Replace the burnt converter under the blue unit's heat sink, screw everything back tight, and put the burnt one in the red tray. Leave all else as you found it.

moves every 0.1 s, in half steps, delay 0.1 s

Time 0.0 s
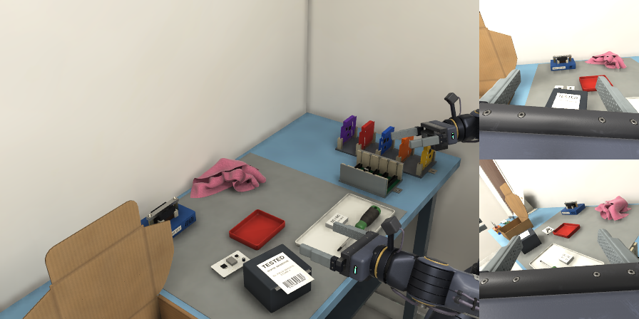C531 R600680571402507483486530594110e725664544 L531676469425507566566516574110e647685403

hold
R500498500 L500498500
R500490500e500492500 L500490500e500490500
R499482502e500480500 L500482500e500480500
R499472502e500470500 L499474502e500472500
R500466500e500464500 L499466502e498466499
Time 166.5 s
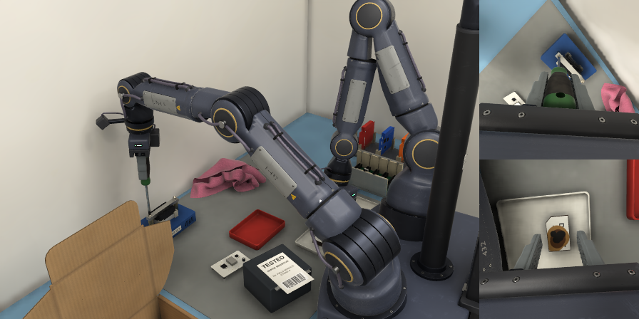C531 R546724535480595477424500565050e574594566 L431680544493600502484497599031e496616492

L501498498503390495500e504522521
L503498499505388496500
L504498498504386498500
L504496498504388498500
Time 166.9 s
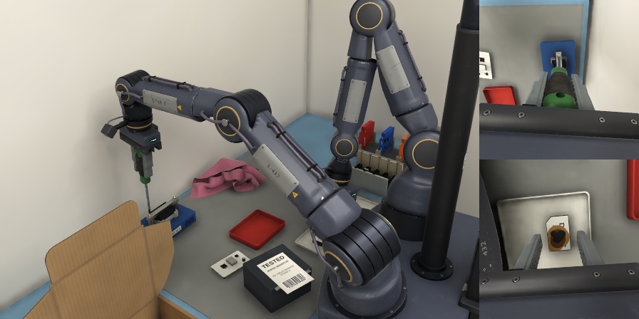C531 R546724535480595477424500565050e574594566 L431680544495600500418496557031e497619496

L504498498505388496500
L503500499505384496500
L502498497505386496500
L504498498505386496500
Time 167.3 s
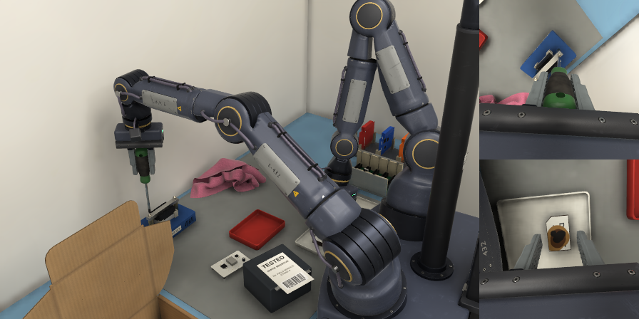C531 R546724535480595477424500565050e574594566 L432680544498600500403498477031e496621497

L503498499505388496500
L503498499504386498500e503508511
L503498499504388498500
L503498499505388496500
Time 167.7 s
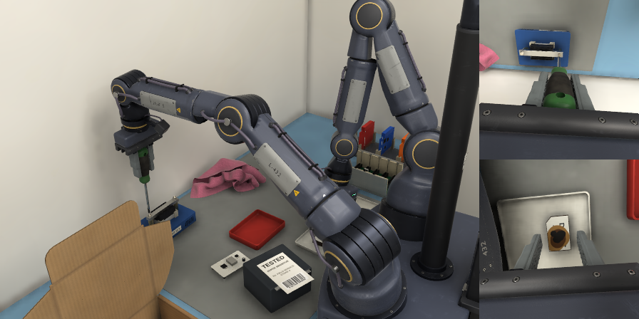C531 R546724535480595477424500565050e574594566 L432680544499600502452501412031e497622498

L501498498505386496500
L501498498505386496500
L503498499504388498500
L503498499504386498500e514500512
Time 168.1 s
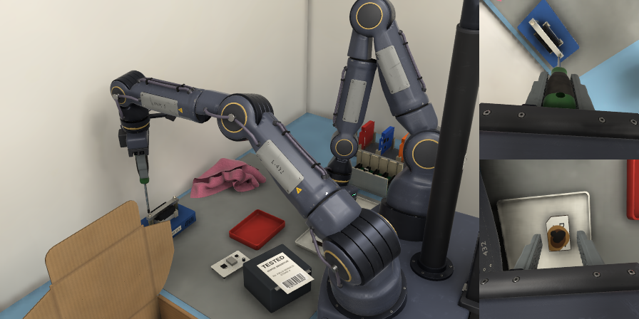C531 R546724535480595477424500565050e574594566 L432680544500600505532505405031e499621499

L501498498504388498500
L501498498505388496500
L501498498506388497500
L501500498504394498500
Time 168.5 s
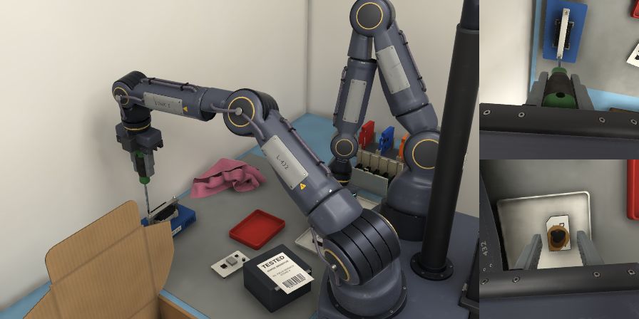C531 R546724535480595477424500565050e574594566 L432680544497600507592505461031e502620501

L501508498503428499500
L501518498500464500500
L502514497500488500500
hold
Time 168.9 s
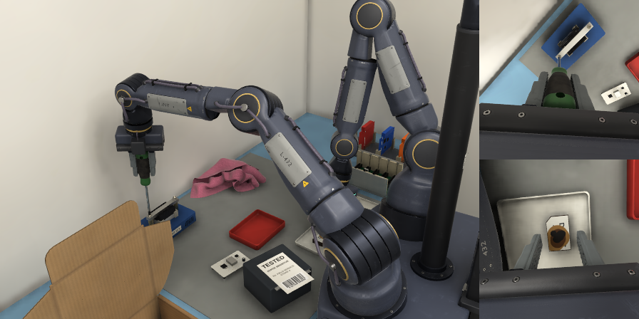C531 R546724535480595477424500565050e574594566 L432682544495600506600505504031e503620503

hold
hold
L499508497497544501500
L501508498496588502500e489508496
